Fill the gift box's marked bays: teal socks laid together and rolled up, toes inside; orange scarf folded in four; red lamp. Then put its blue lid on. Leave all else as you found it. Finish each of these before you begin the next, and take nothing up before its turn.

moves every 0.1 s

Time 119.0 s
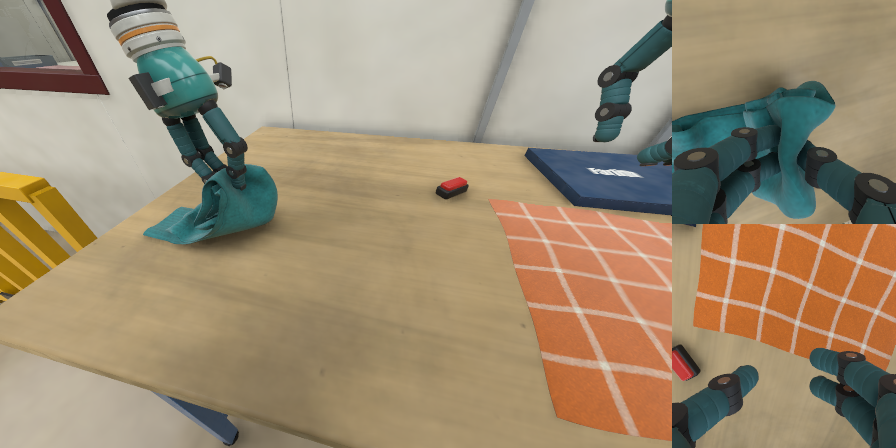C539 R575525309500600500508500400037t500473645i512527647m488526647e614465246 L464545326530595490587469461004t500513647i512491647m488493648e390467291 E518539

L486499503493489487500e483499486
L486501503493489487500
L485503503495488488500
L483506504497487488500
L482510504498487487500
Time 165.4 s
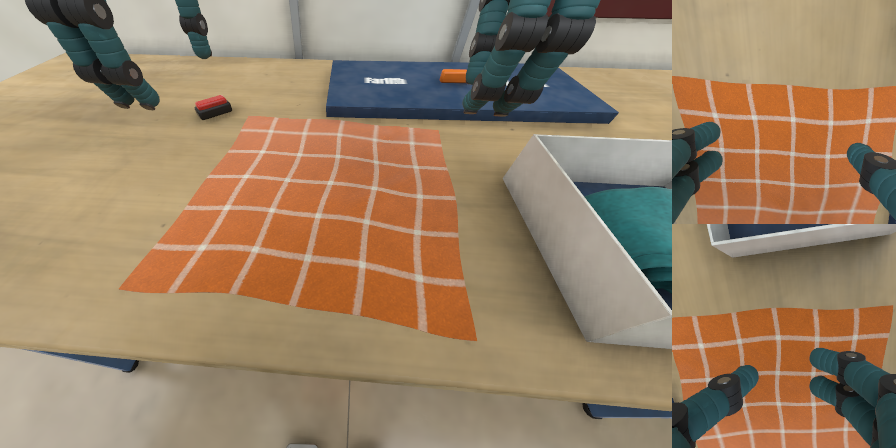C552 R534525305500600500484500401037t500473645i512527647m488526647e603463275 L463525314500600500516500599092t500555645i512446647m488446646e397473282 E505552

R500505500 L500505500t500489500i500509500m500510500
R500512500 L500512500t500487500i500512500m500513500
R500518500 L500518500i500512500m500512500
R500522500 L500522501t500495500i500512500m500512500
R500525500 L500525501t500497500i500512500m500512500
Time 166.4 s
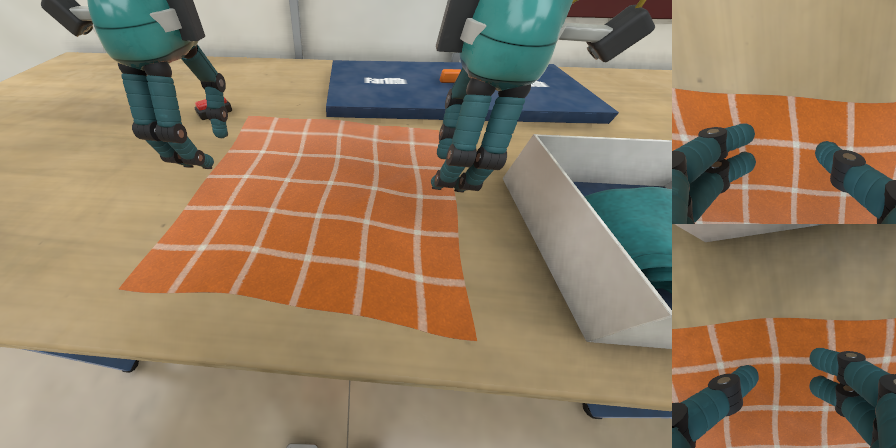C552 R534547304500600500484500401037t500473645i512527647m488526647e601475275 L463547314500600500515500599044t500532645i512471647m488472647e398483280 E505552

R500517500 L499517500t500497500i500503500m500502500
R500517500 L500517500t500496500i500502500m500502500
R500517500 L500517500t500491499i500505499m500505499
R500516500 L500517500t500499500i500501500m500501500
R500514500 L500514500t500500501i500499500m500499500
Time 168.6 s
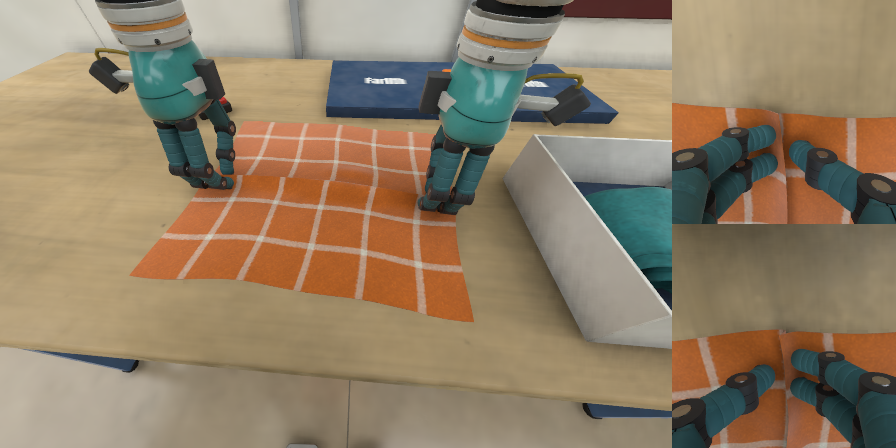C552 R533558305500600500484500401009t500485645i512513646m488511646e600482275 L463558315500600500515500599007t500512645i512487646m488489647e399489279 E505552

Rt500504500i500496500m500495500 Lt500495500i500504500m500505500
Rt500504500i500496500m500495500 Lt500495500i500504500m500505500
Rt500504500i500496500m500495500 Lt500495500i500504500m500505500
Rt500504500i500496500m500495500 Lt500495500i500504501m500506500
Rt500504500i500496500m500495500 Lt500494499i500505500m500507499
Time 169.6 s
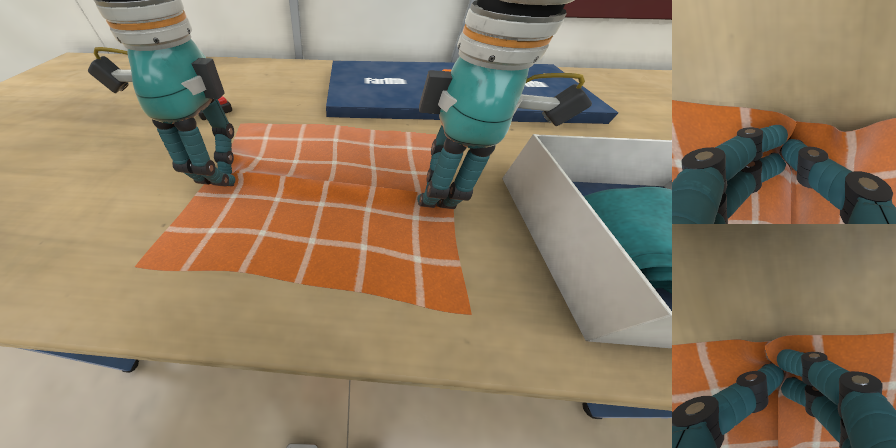C552 R533558305500600500484500401000t500491646i512503647m488505647e600482275 L463558315500600500515500599000t500507646i512494647m488494647e399489279 E505552

Rt500514494i500492496m500488496 Lt500486494i500509496m500510496
L500502500m500511496
R501498500 L500498500t500487494i500510496
R501491501 L500492500
R501484501 L499484501
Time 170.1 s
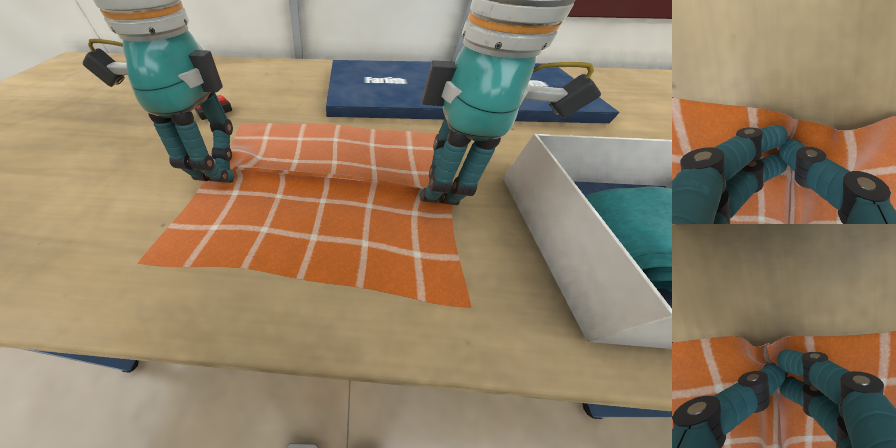C552 R534556304500600500484500401000t500492646i512503647m488504647e601481274 L463556314500600500515500599000t500506646i512494647m488495647e398489279 E505552

R500480500 L499479500
R500481499500499500500 L500480500
R500484500e501488501 L500485500
R500490500e501490501 L500490500
R500496500
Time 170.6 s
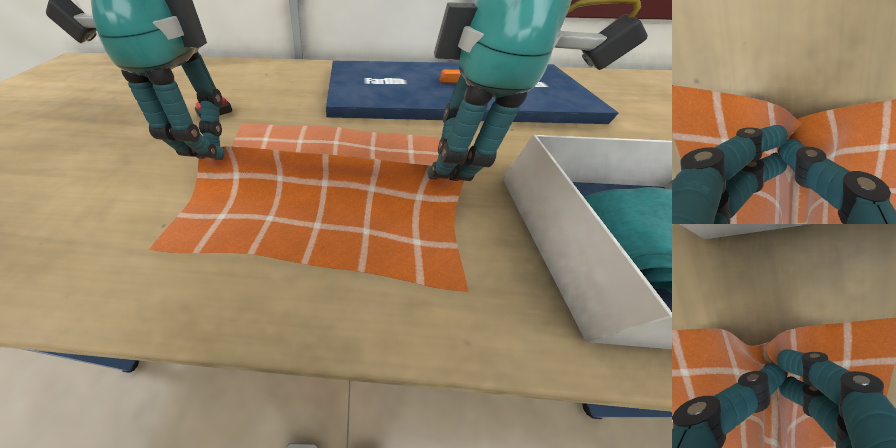C552 R534547304500600500485500401000t500492646i512503647m488504647e601475275 L463547314500600500515500599000t500506646i512494647m488495647e397484280 E505552

hold
hold
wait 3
L500501501
hold
hold
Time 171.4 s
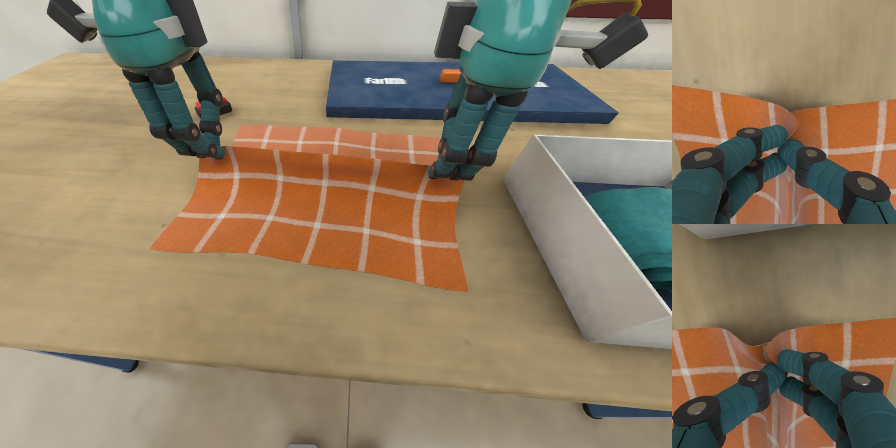C552 R534547305500600500485500401000t500492646i512503647m488504647e601475275 L463547315500600500515500599000t500506646i512494647m488495647e398484280 E505552

hold
R500493494 L499493494
R499484488 L497484488
R498475482 L495475483
R498469477 L495469478
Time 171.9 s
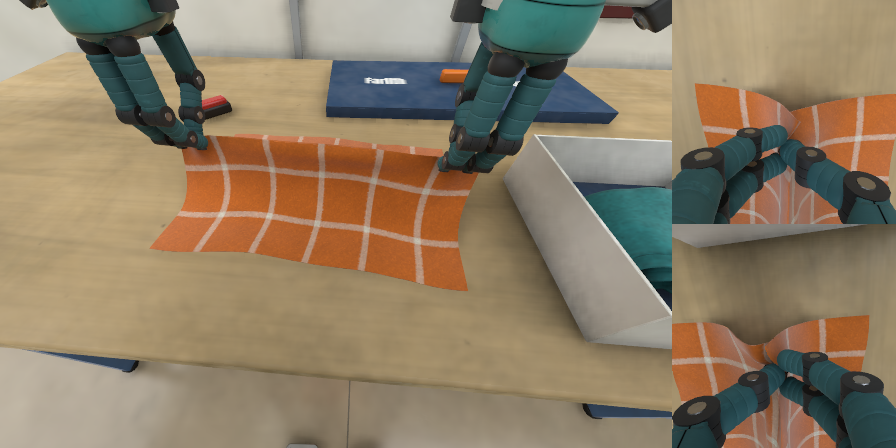C552 R533539298500600500485500401000t500492646i512503647m488504647e603472274 L462539309500600501515499599000t500506646i512494647m488495647e395481279 E505552

R498465474 L495465475
R498464473 L494464474
R498464472 L494463474
R498464473 L493464475
R499472477 L494473479
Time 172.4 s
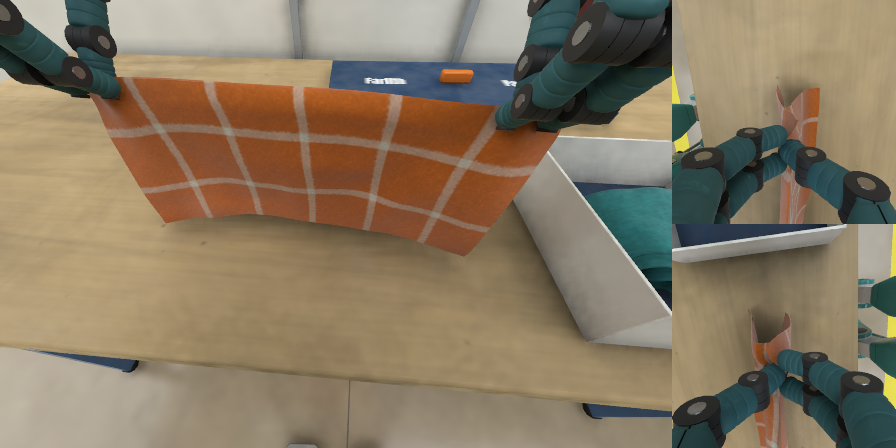C552 R531519284499600501485501401000t500492646i512503647m488504647e606461273 L460519295501600501515499599000t500506646i512494647m488495647e388470276 E505552

R500484484 L495485485
R502504501498500499500 L498503502498500501500
R504521518497501499500 L501520518497500501500
R506527529495501500500 L503527530495500501500
R507525535494500501500 L504524536495500501500
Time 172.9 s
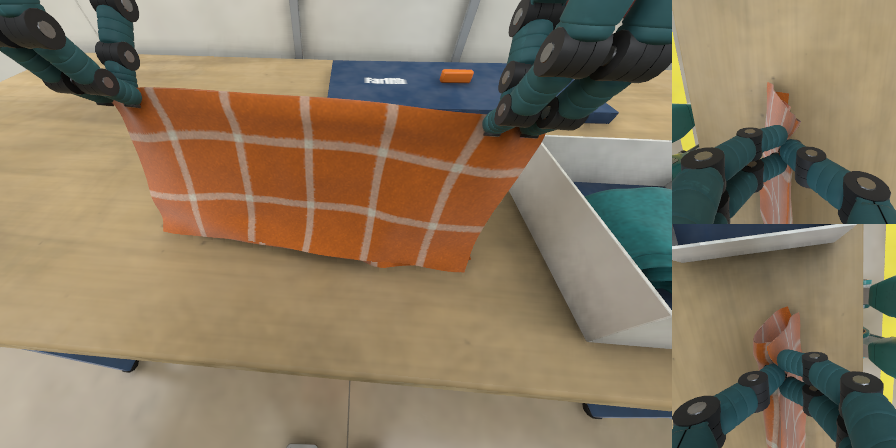C552 R532524290499600495485495401000t500492646i512503647m488504647e605463273 L461525301500600495516505599000t500506646i512494647m488495647e390472277 E505552

R507523537494500501500 L504523537495500502500
R507524537495500501500 L504524537494500502500
R507524536495500501500e489511506 L504524536494500501500
R507524535495500500500 L504524535495500501500
R507523532496500500500 L504522532496499501500
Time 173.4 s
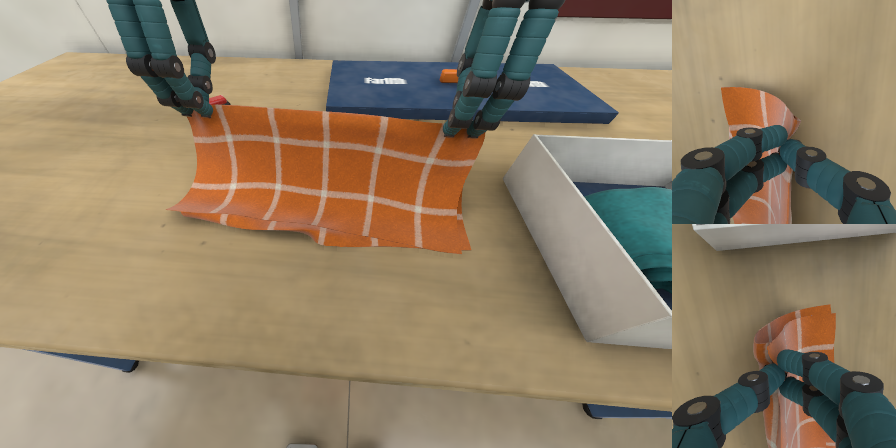C552 R535537309497599484485484402000t500492646i512503647m488503647e600470277 L463537320498599484515516597000t500506646i512494647m488495647e403479285 E505552

R506522528496500500500 L503522528497500501500
R506521526497500500500 L503521526497500501500
R505521526497500501500 L503521526497500501500
R505522526497501501500 L503521526497500501500
R506521525497501500500 L503521525497500501500
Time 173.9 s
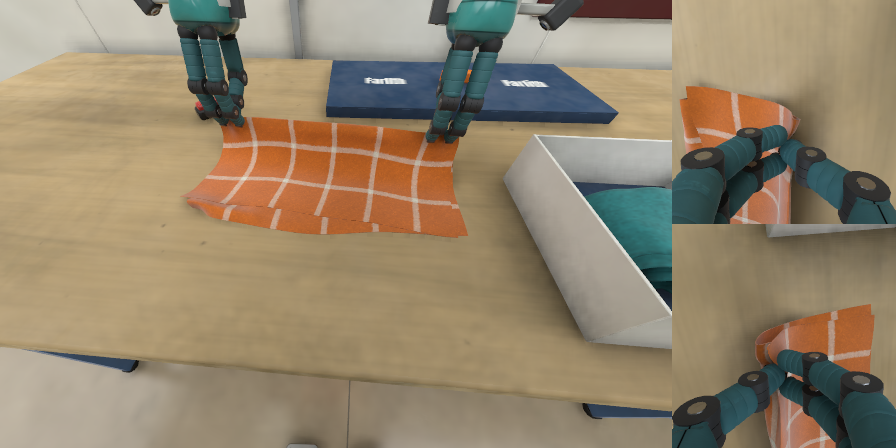C552 R537547321496597478485477404000t500492646i512503647m488503647e590478280 L465547333497597477515523596000t500506646i512494647m488495647e418483290 E505552

R505518521497500500500 L502518521498500501500
R504514516 L501513515499500501500
R503508508 L500508508
R502504502 L499503503500500501500
R502502501500500499500 L499501501
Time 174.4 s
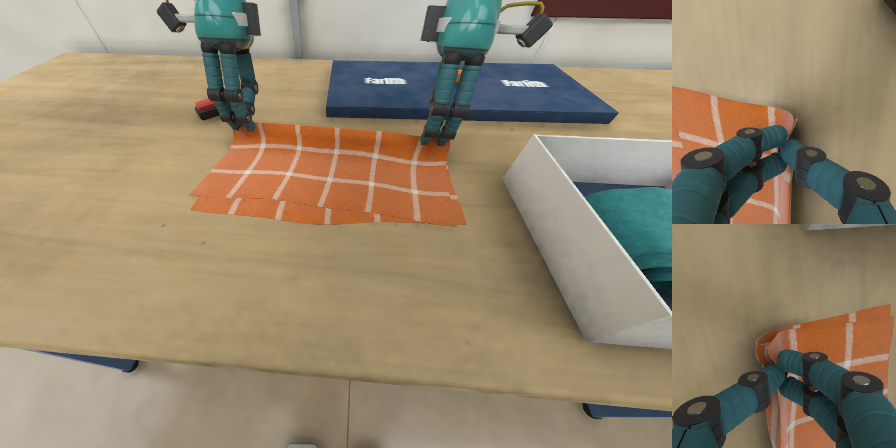C552 R538552328496597475486474404000t500492646i512503647m488503647e582481282 L466552339496597474515526595000t500506646i512494647m488495647e428485292 E505552

hold
hold
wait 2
Rt500509495i500495497m500493496 L499500501t500490495i500506496m500507496
R502500501t500497499i500508500m500506499 Lt500503498i500495499m500495499
Rt500482500i500522501m500521500 L499499501t500518500i500482500m500482500
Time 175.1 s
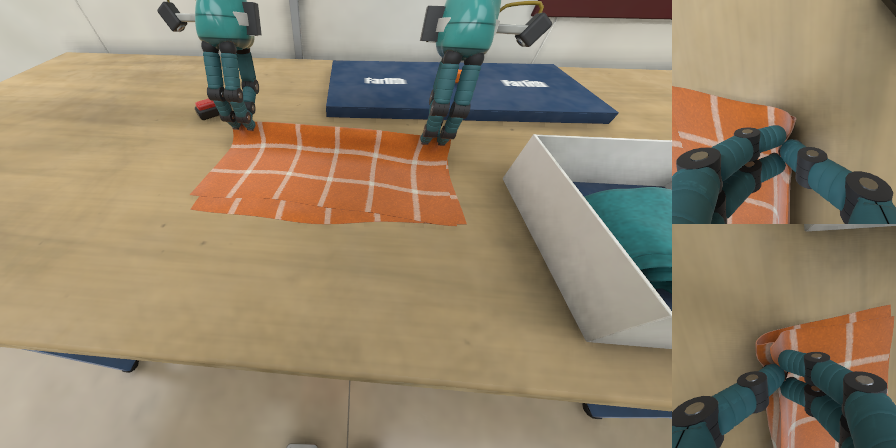C552 R538552328496597475485474404000t500491645i512507646m488506646e582481282 L466552340496597474515526595000t500507645i512492646m488493646e429485293 E505552

R502499502t500477500i500524501m500526500 L499499502t500523500i500479500m500478500
R501498502i500519500 L500498502t500519500i500483500m500482500
R500496503 L501496503
R500493506 L501493506t500503500
R501489508i500502500 L502489508
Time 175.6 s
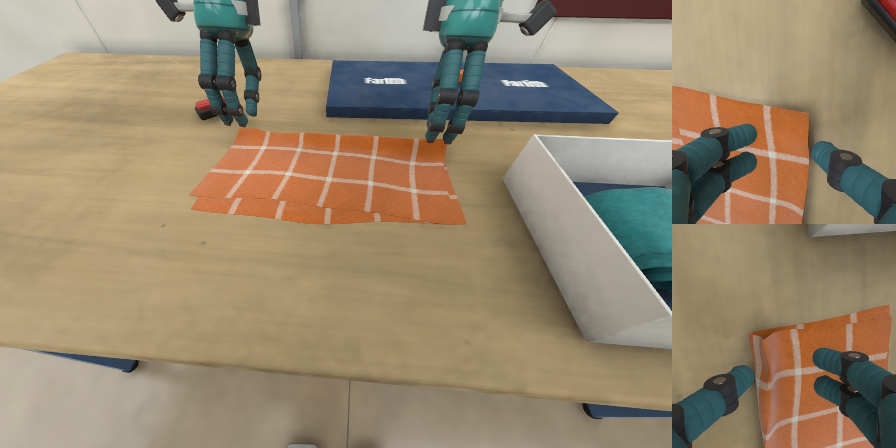C552 R539549330496597475485474404043t500469645i512529647m488530647e581480283 L466550342496597474515526595040t500529645i512472646m488472647e430483293 E505552

R501487508501500500500 L502487507501500500500
R501485506503500500500 L501485505503500499500
R500481501509500499500e519484497 L499481501509500499500
R499477496514500497500 L499477497514500498500
R500478492515500497500 L499478493515500497500
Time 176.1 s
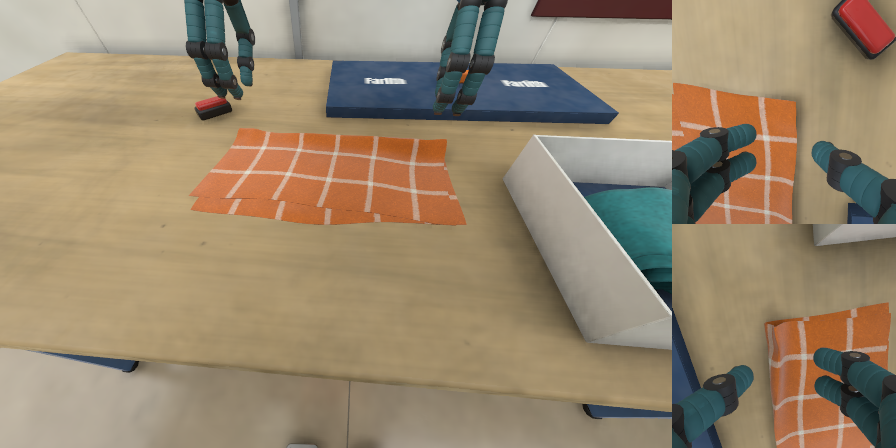C552 R539539332499600490485490402044t500469645i512529647m488530647e587472282 L467539343498599490515510598040t500529646i512472646m488472647e422479292 E505552

R499482493513500498500 L499482493513500497500
R499488496508500499500 L499488496508500498500
hold
L500500501500500500500
L500500501
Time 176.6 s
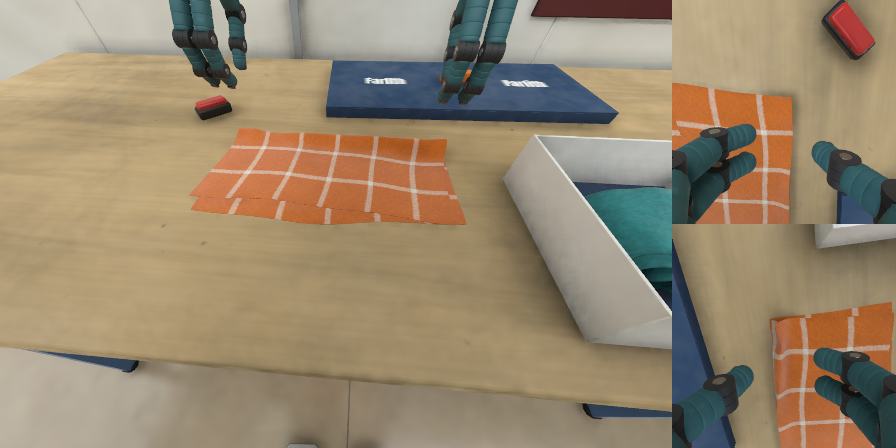C552 R539535330500600500485500401044t500469645i512529647m488530647e593469280 L466535342500600500516500599040t500529646i512472646m488472647e413477290 E505552

R500500500500501500500t500499500i500501500m500501500 L501500500t500499500
R495501497500506500500 L505501499500506500500i500501500m500501500
R489503494500512501500 L510503498499512500500
R486504492500516501500i500501500 L513504498499516500500
R485504492500517500500 L514504498500517499500
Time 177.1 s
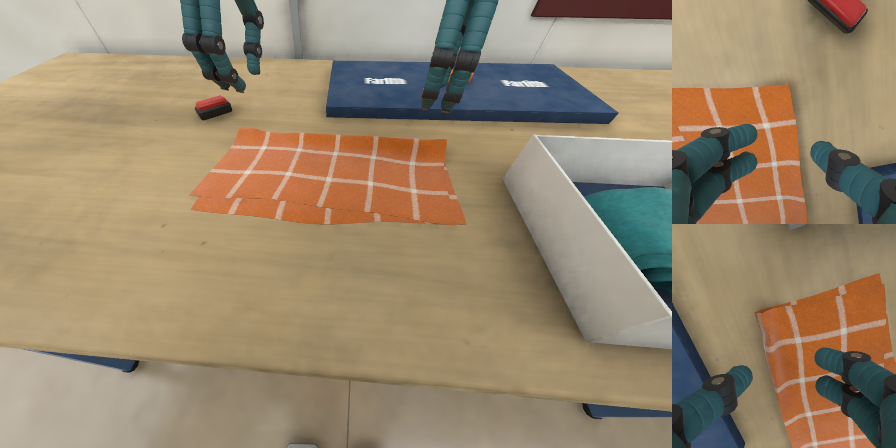C552 R534536328499600501466500406045t500468645i512530647m488531647e592470280 L471537341500600499534501594039t500528646i512473646m488473647e416477291 E505552

R484504492501517500500 L514503498500517499500
R484504491501517500500 L514503498500517500500
R485504491500517500500 L514504498500517500500
R485504492500517501500e493500503 L514504498499518500500
R484504492500517501500 L513504498499518500500
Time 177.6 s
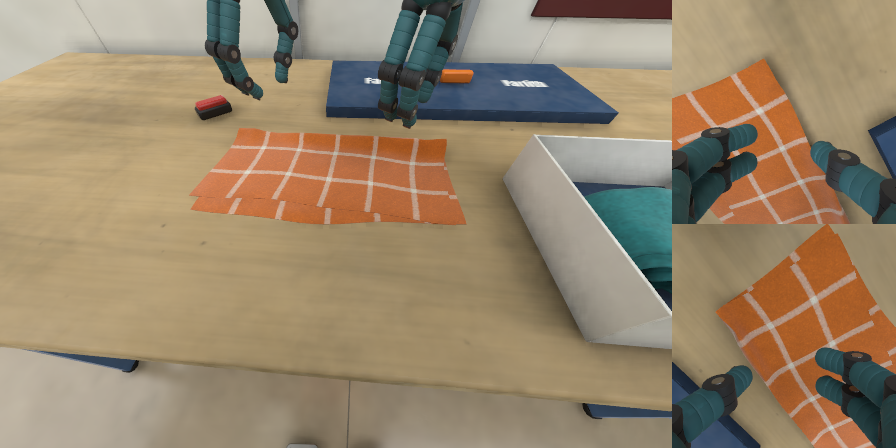C552 R525538323499600502437501422046t500468645i512531647m488531647e589471282 L479538340500600498563501578039t500528646i512473646m488473647e421478292 E505552

R484503492501518500500 L514504497499517499500
R484504491501518500500 L514504497500517499500
R485504491500517501500 L514503498500517499500
R485504491500517501500 L514503498500517500500
R484504492500517500500 L514504498500517500500
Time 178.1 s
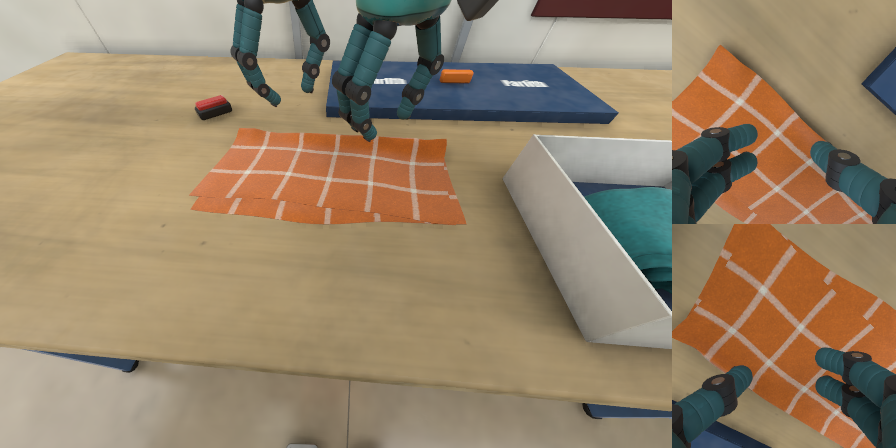C552 R516540318499600503415501447046t500468645i512531647m488531647e584473283 L487541339500600497585501552039t500528646i512473646m488473647e428479294 E505552

R484504492500517500500 L514504498499517499500
R484503492501517500500 L514504498499517499500
R484504491501517500500 L514504498500517500500
R485504491500517501500 L514504498500517500500
R485504492500517501500 L514503498500517499500
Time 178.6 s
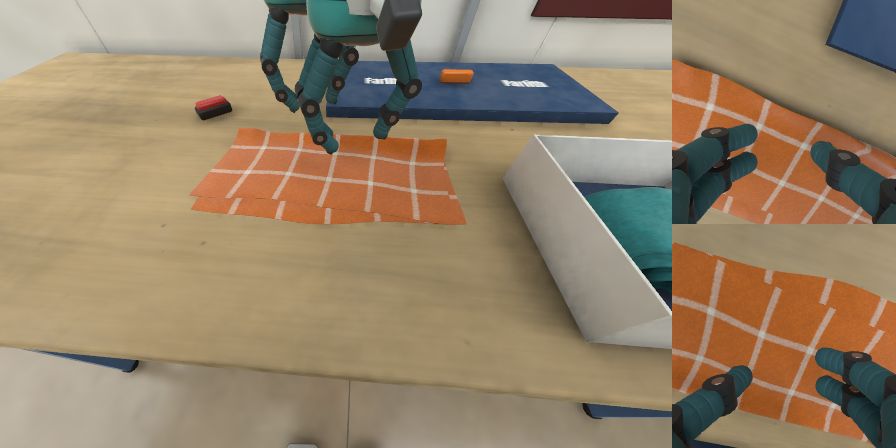C552 R507543314500600504402500478046t500468645i512531647m488531647e578476284 L494543338500600496598501522039t500528646i512473646m488473647e435479295 E505552

R485504492501518500500 L514504497499518499500
R485505492501518500500 L511505498499517500500
R487506493501517501500 L510507498500517500500
R489510494500514501500 L510510499500514499500
R491515495500510500500 L510514499500510499500
